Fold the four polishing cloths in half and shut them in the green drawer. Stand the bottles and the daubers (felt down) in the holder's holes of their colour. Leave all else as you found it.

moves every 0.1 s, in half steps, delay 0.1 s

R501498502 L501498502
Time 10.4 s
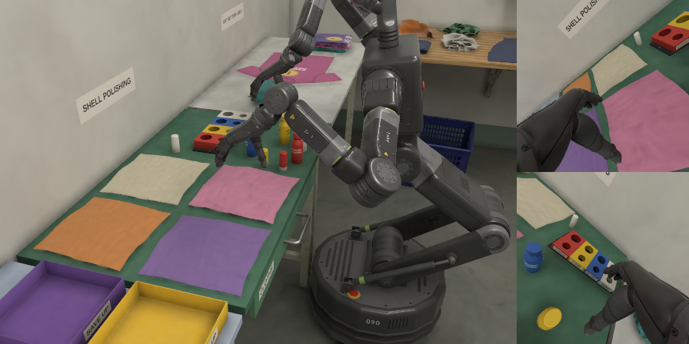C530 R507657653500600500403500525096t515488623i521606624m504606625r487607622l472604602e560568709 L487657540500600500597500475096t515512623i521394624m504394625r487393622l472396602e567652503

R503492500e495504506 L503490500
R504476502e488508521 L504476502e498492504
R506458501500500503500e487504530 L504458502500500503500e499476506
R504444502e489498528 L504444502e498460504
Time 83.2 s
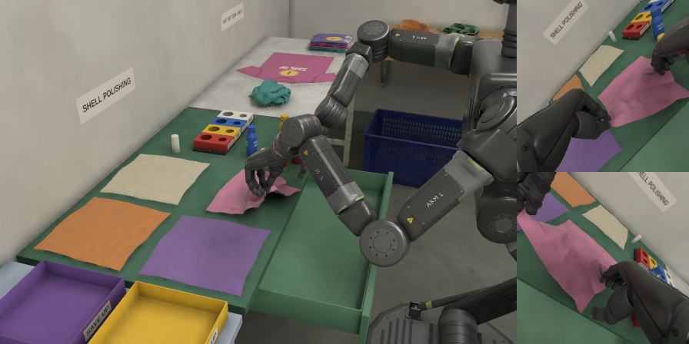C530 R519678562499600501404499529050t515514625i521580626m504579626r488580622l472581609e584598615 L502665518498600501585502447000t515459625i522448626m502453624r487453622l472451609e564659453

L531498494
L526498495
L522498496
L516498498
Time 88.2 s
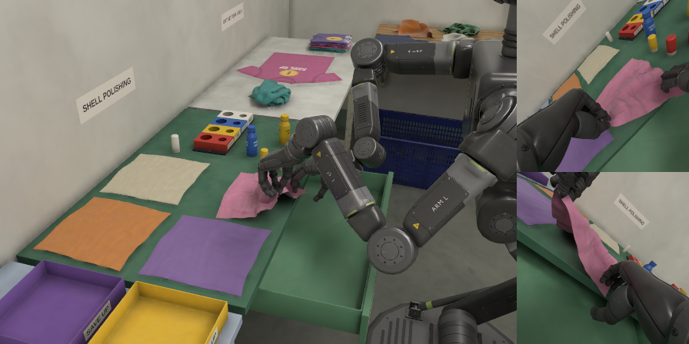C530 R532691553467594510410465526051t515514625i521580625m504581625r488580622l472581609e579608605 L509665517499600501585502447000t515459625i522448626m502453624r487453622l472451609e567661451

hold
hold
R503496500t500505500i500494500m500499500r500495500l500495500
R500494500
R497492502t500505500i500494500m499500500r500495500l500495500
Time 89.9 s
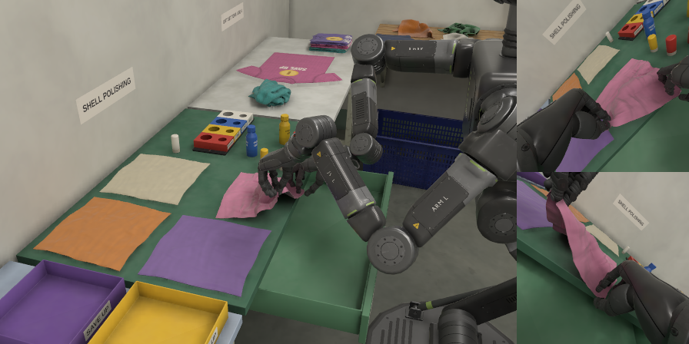C530 R529688554467594509410466526018t515534625i521554626m504580625r488558622l473559609e579606606 L509665517499600501585502447000t515459625i522448626m502453624r487453622l472451609e567661451

R497496502t500506499i500492498r500495500l500495500
R497496502t500506500r500495500l500495500
R497496502r500495500l500495500
Rt501510496i499493497m500497499r500504500l500505500
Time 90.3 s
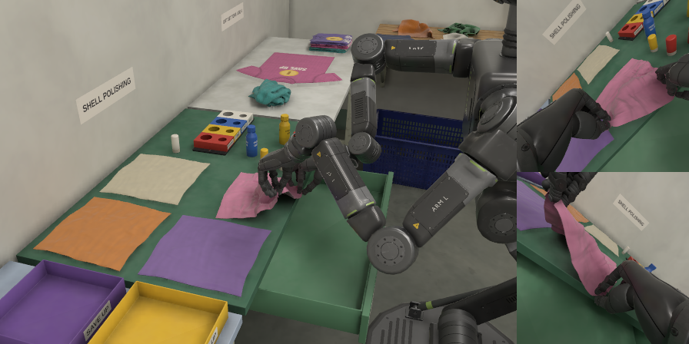C530 R528688554467594509410466526013t515537626i522550626m504580625r488552622l472553609e579605606 L509665517499600501585502447000t515459625i522448626m502453624r487453622l472451609e567661451

Rt503526488i497484493m500491498r500504500l500505500
Rt505539478i496477488m500487497
Rt507539477i495475487m500489498
Rt509526484i496480489
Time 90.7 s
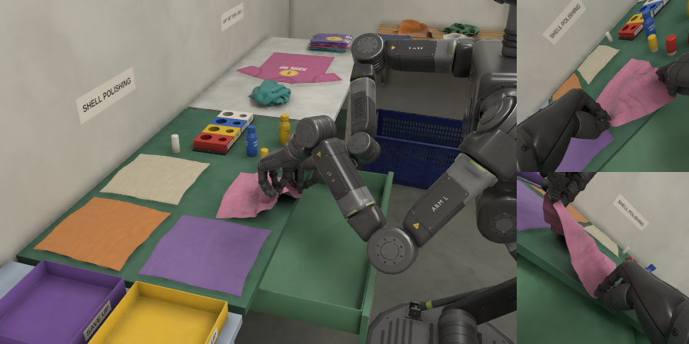C530 R527688554467594509410466526000t511560615i521541622m504569623r487556622l472558609e579605606 L509665517499600501585502447000t515459625i522448626m502453624r487453622l472451609e567661451

Rt508516490
hold
Rm500497499l500499500
Rr500499500
R501492502
R504484505 L504496499
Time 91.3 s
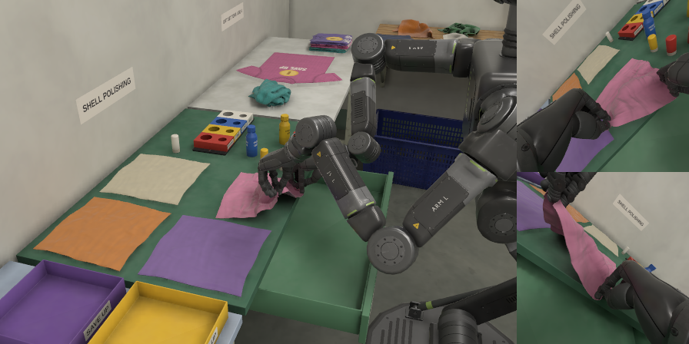C530 R528688554467594509410466526000t510560615i520541622m504568623r487555622l472557609e579605606 L509665517499600501585502447000t515459625i522448626m502453624r487453622l472451609e567661451

R503474508 L504494499500498500500
R504466512499500498500 L507494500501494502500
R504460515500498493500 L507494500501492502500
R504460519498496487500 L509496498501492502500
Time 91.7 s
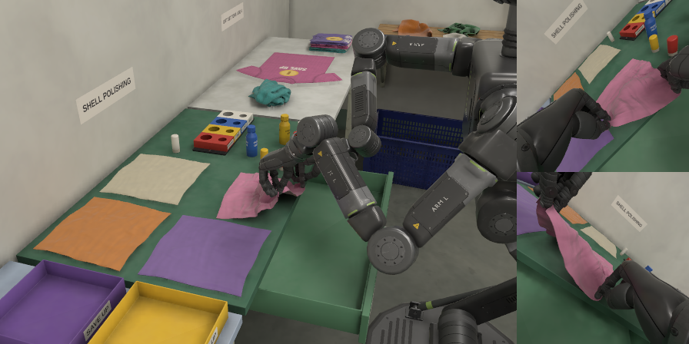C530 R528682556469595509409468526000t510560615i520541622m504568623r488555622l472557609e580600609 L509664517498600501586502449000t515459625i522448626m502453624r487453622l472451609e567661451

R503458520496496485500 L509496498501494502500
R503458520495496484500 L509496498500494503500
R503458520495496484500 L509496498498492501500
R503458520497496482500 L510496497500492500500
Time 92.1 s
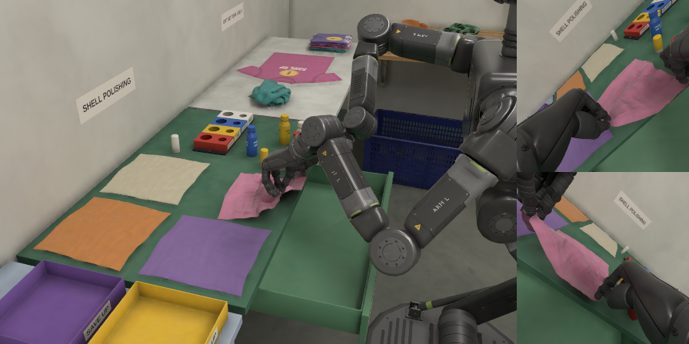C530 R529675560479598506405478524000t510560615i520541622m504568623r488555622l472557609e584591615 L510664516497600501588503453000t515459625i522448626m502453624r487453622l472451609e568662451

R503458520497496482500 L510496497501492502500
R503460518495496484500 L509496498501494502500
R503462518496496485500 L509496498501494502500
R504466515496498488500t505481509i501506502m500502502r500497500l501497500 L507496500501494502500
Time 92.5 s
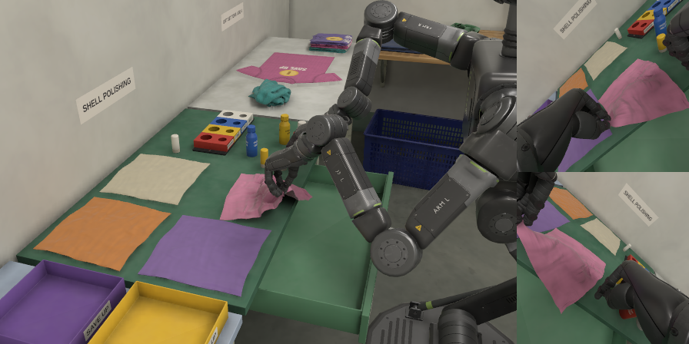C530 R530667564490599503403489522000t510560615i520541622m504568623r488555622l472557609e589583619 L512664516496600502590504458000t515459625i522448626m502453624r487453622l472451609e569663451

R502472513497498490500t505483509i501510503m500499502r500496500l501496500 L506496498
R502482509t505485508 L504498499500496500500
R502490506499498496500m500497501
Rm500496501 L503498500
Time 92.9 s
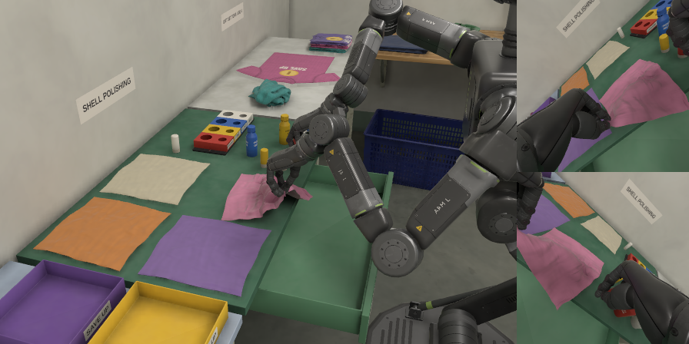C530 R530664565495600501402495521000t510551621i521545623m504567625r488551622l473553609e591580621 L512664516496600502592505460000t515459625i522448626m502453624r487453622l472451609e569663451

Rt504492503i501506503m500495500
Rm500494500
Rm500494500
Ri501504502m500495500
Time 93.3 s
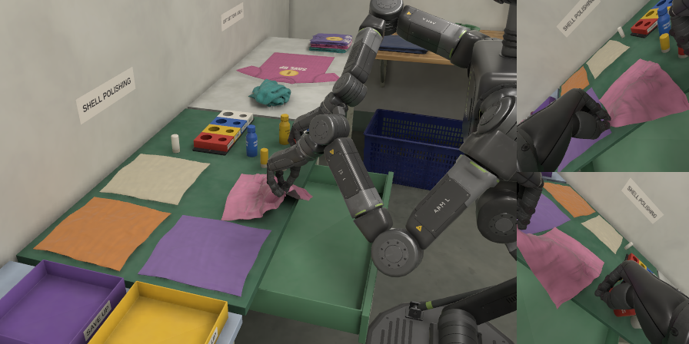C530 R530664565495600501402495521000t510549622i521546624m504561626r488551622l473553609e591579621 L513663516496600502592505460000t515459625i522448626m502453624r487453622l472451609e569663451

Rt503492502i502506502m500493499r500502500l500501500
R503500498502500503500t503485502i502513502m500500499r500508500l500505500
R507506492503500508500t503481501i502516501m500507499r500510499l499513500
R511512484504500515500t502480500i501521501m500514500r500513500l500516500
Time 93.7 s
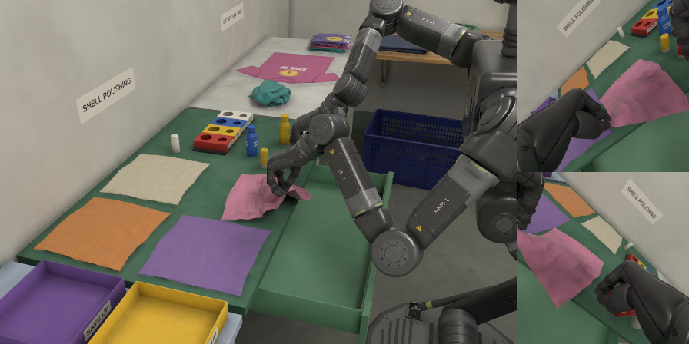C530 R530664565493600502402493521007t513536624i523557626m504559625r488557621l473558609e591580620 L513663516496600502592505460000t515459625i522448626m502453624r487453622l472451609e569663451

R514518479503502520500t501481500i500517500m500515500r500515500l499517500
R516522475505500524500t501484500i499517499m500515500r500517501l500516500
R518524474505500526500i498510499r500514500l500512500
R518526471506500528500e472542469
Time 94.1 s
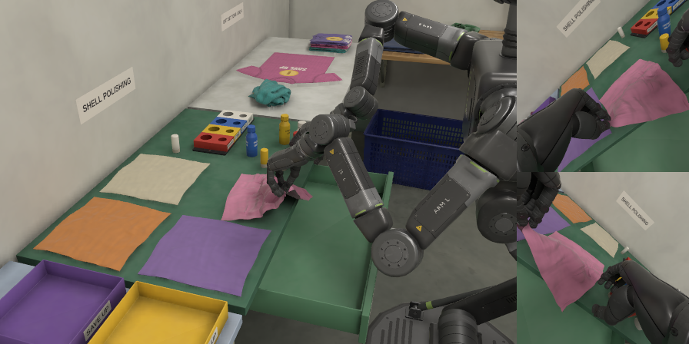C530 R532668561479598505405478520047t514516624i522578626m504578625r487576622l472579610e587586618 L513663516496600502592505460000t515459625i522448626m502453624r487453622l472451609e569663451

R521528472506500528500t501499501
R520528470506500528500e466534451
R522528469506500528500e454498412
R519528468504500529500e446470363
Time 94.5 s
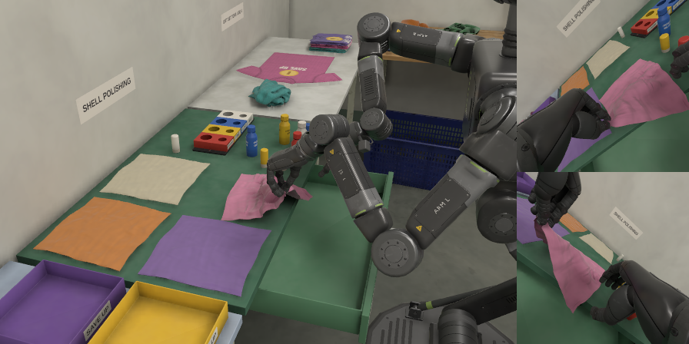C530 R535674555461592509410460520050t515515625i521579626m504579625r487580622l472581610e580592608 L513664516496600502592505460000t515459625i522448626m502453624r487453622l472451609e569663451

R518526471507500530500e451476354
R517526472506502528500e465508369
R515520476505502524500e478528414
R509510486e491526454
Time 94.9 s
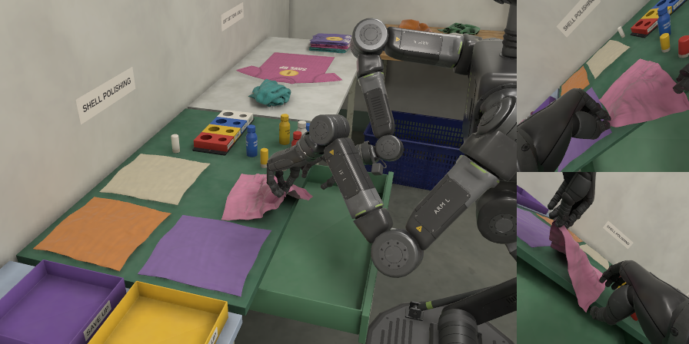C530 R537679549444582512420443518050t515515625i521579626m504579625r487580622l472581610e573591583 L512664516496600502592505460000t515459625i522448626m502453624r487453622l472451609e569663451

Re496512485
hold
R502498503500500500500
hold
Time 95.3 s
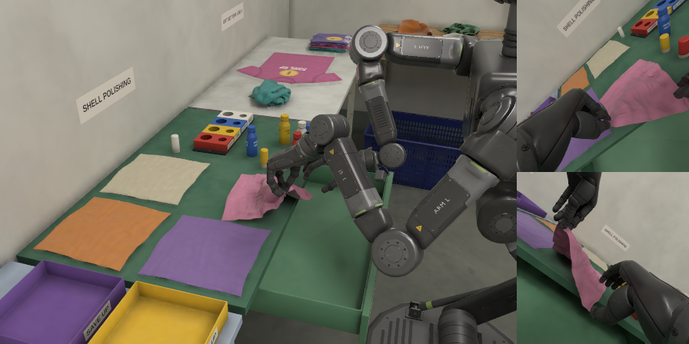C530 R538679549443581513421441518050t515515625i521579626m504579625r487580622l472581610e572592582 L513663516496600502592505460000t515459625i522448626m502453624r487453622l472451609e569663451

hold
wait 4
R500484513499500496500e505482524
R495468524497500490500e513462550
R490446540497500482500e527444587
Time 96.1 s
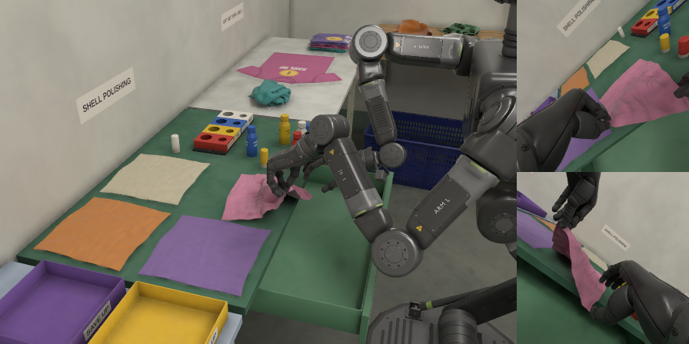C530 R537678550444582513420443518050t515515625i521579626m504579625r487580622l472581610e573589586 L512664516496600502592505460000t515459625i522448626m502453624r487453622l472451609e569663451

R487432547495500476500e545438617
R485420556494500472500e565438634
R484412559493500470500e578436629
R484412562493500470500e585436611
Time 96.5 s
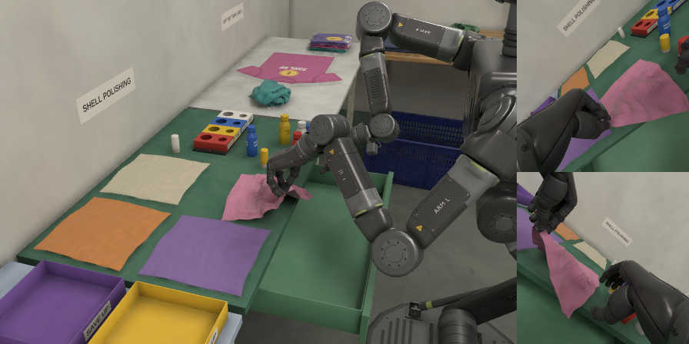C530 R535665560459590510412457520050t515515625i521579626m504579625r487580622l472581610e584577610 L512663516496600502592505460000t515459625i522448626m502453624r487453622l472451609e570663451

R484414562493500470500e588444594
R487422567494498475500e587466587
R495438574494496479500e586480578
R506454585e587502580
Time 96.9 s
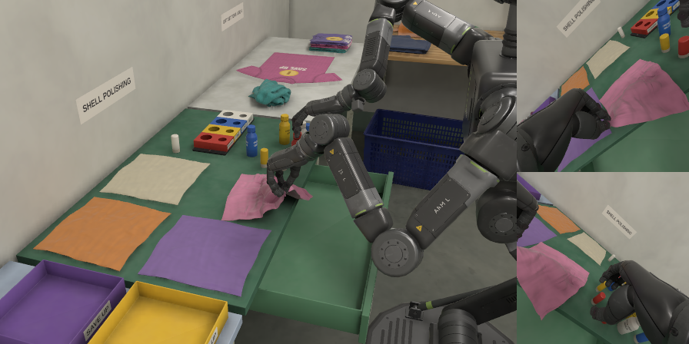C530 R533650572476597505405475521050t515515625i521579626m504579625r487580622l472582610e601569627 L513663516496600502592505460000t515459625i522448626m502453624r487453622l472451609e569663451

R513468595499496496500e591522582
R520478600500494500500e595546581
R519482603500494500500e601540572
R519484603500494500500e600546560 Le496498495
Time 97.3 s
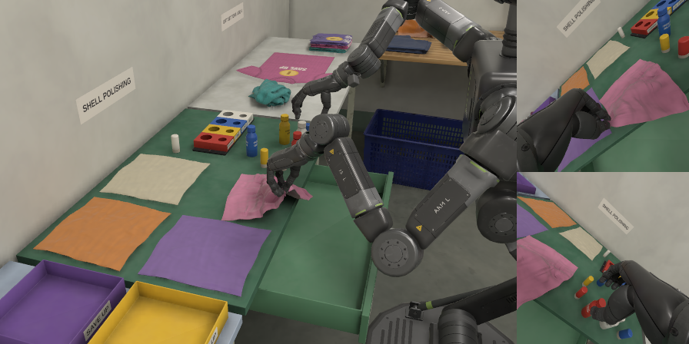C530 R535644590479598503404479518050t515515625i521579626m504579625r487580622l472582610e620575642 L513663516496600502592505460000t515459625i522448626m502453624r487453622l472451609e569663451

R519482603e595538547
R518482601503496500500e590534537
R520482597503494500500e587534530
R517484590
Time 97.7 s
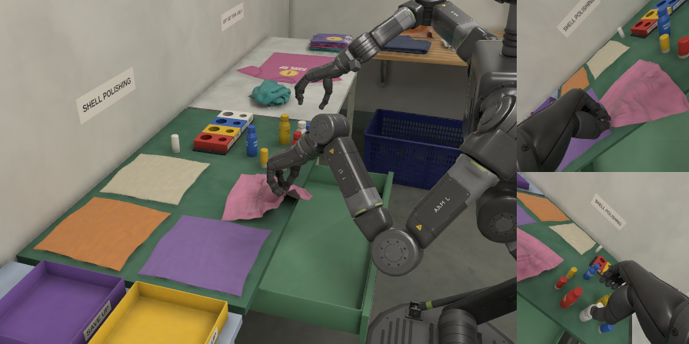C530 R539641610479598503403479515050t515515625i521579626m504579625r487580622l472582610e638582650 L513663516496600502592505460000t515459624i522448626m502453624r487453622l472451609e569663451

R516484578500496500500
R513488560500496500500
R509490543
R506494521
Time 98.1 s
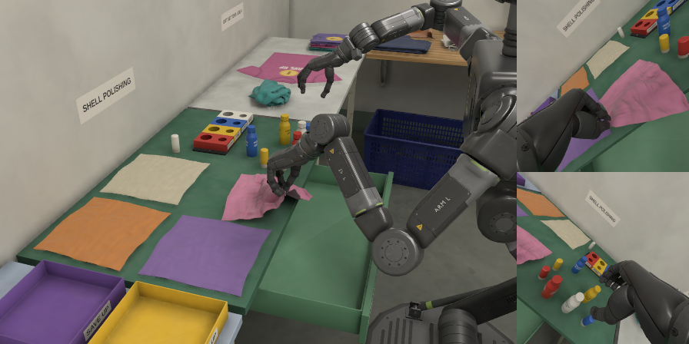C530 R542639625479598502403479512050t515515625i521579626m504579625r487580622l472582610e648586652 L513663516496600502592505460000t515459625i522448626m502453624r487453622l472451609e569663451

hold
R500498497
hold
hold
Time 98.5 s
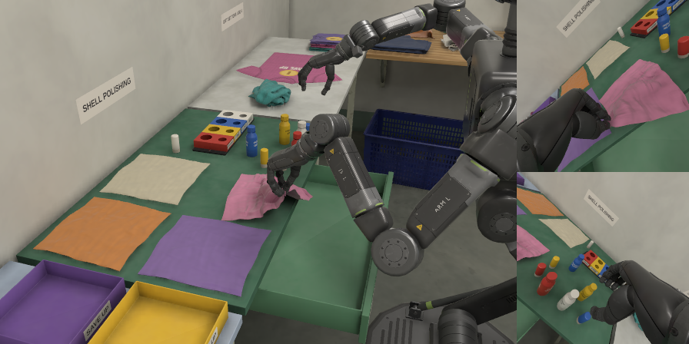C530 R542639627479598502403479512050t515515625i521579626m504579625r487580622l472582610e648586652 L513663516496600502592505460000t515459624i522448626m502453624r487453622l472451609e569663451

hold
hold
R501498494
hold
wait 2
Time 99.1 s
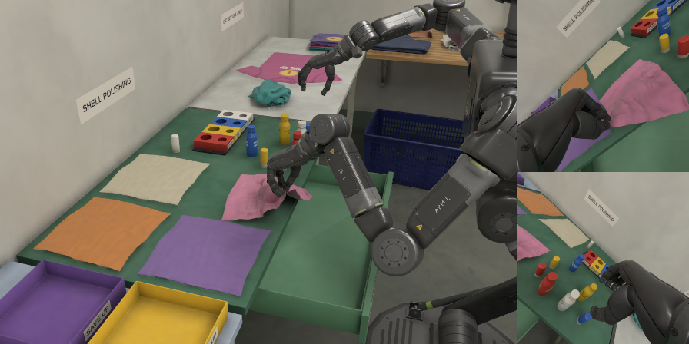C530 R542639626479598503403479512050t515515625i521579626m504579625r487580622l472582610e648586652 L513663516496600502592505460000t515459624i522448626m502453624r487453622l472451609e569663451

hold
R501496494497500500500
R500498487493502500500
R498498477486504501500
R499498466477504502500
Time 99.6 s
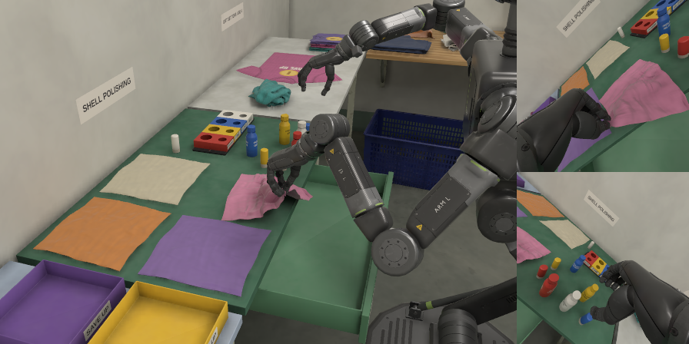C530 R542639624479598498403479514050t515515625i521579626m504579625r487580622l472582610e648586652 L513663516496600502592505460000t515459624i522448626m502453624r487453622l472451609e569663451

R498496454467506502500
R498494444458510501500
R498492434450512500500
R501488427443514500500
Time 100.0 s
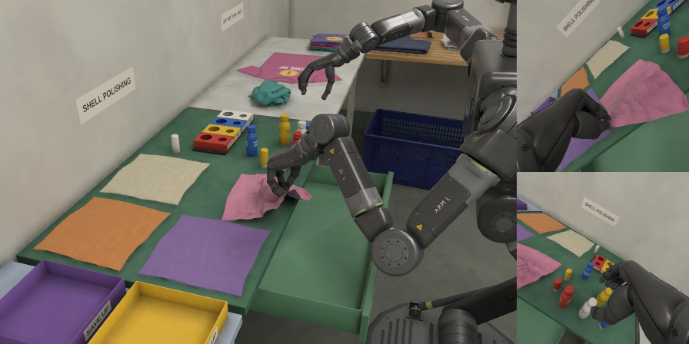C530 R541638613477594474404484524050t515515625i521579626m504579625r487580622l472582610e647587652 L513663516496600502592505460000t515459624i522448626m502453624r487453622l472451609e569663451

R500482420433516500500e497522502
R502476416425518496500e498526504
R502470416416520491500e495524504
R503458418410522487500e497522500
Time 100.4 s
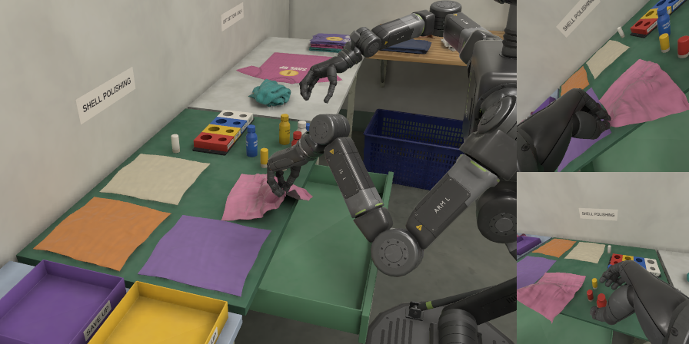C530 R541633596474572436408502540050t515515625i521579626m504579625r487580622l472582610e646591653 L513663516496600502592505460000t515459624i522448626m502453624r487453622l472451609e569663451

R505452419404524482500e498528501
R505444426399524478500e498528501
R505438436394524472500e502528503
R506434448389524468500e500528500
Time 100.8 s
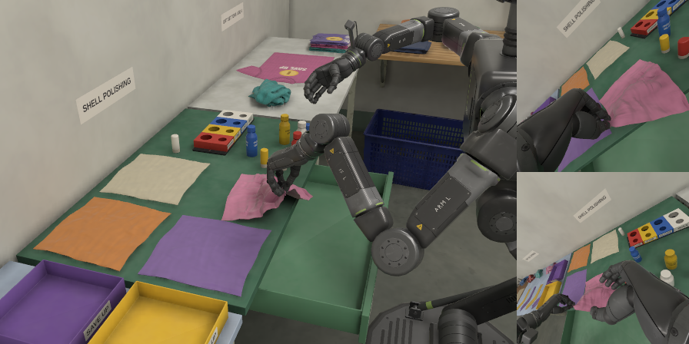C530 R541621581467521408418542539050t515515625i521579626m504579625r487580622l472582610e646596653 L513663516496600502592505460000t515459624i522448626m502453624r487453622l472451609e569662451

R506432461387524462500e503530500
R504432472383522457500e506530501
R502436486381520454500e504534499
R502442499379518451500
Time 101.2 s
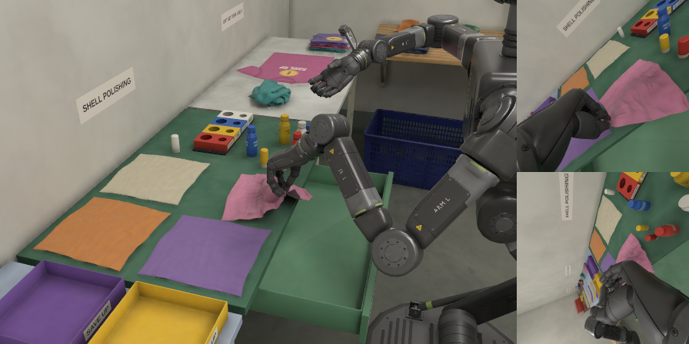C530 R541606576451463421439579501050t515515625i521579626m504579625r487580622l472582610e647602653 L513663516496600502592505460000t515459624i522448626m502453624r487453622l472451609e569663451

R503450510376514448500
R502458519376512448500
R501468524378510447500e512532499
R500476530379506448500e510526497
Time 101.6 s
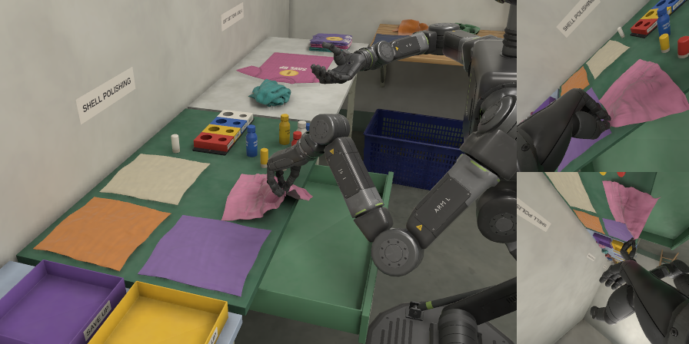C530 R540597582427438472465570438050t515515625i521579626m504579625r487580622l472582610e649608653 L513663516496600502592505460000t515459624i522448626m502453624r487453622l472451609e569663451

R501488532379504451500e514526499
R502496533379504451500e512528496
R501508532380502453500e509528496
R500516530379504455500e506530495
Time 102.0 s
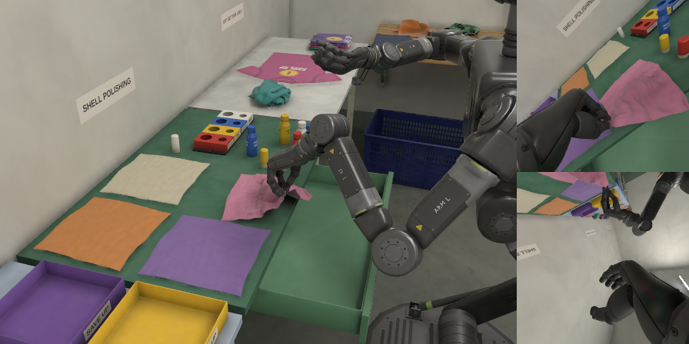C530 R540597591409463517477512403050t515515625i521579626m504579625r487580622l472582610e651613652 L513663516496600502592505460000t515459624i522448626m502453624r487453622l472451609e569663451

R499526528379506458500
R496540525376508458500
R494556525377514459500
R493570518383518460500
